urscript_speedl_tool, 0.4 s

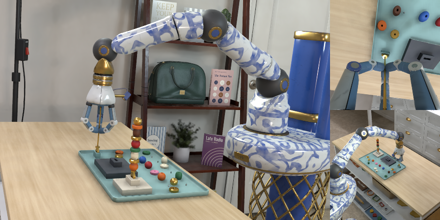R -176 323 1288, -2 100 -1, 10 -1 -100, 1, tips 0 -10 133, 8 5 133, -6 3 133. Camera 406, 2 18 98, 100 -9 0

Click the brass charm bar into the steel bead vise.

speedl(in_tool([-0.001, 0.000, -0.019, 0.00, 0.00, 0.00]), a=5)
rq_move(254)
set_thumb([0.000, 0.005, -0.004])
set_index([-0.006, -0.005, -0.005])
set_middle([0.004, -0.002, -0.002])
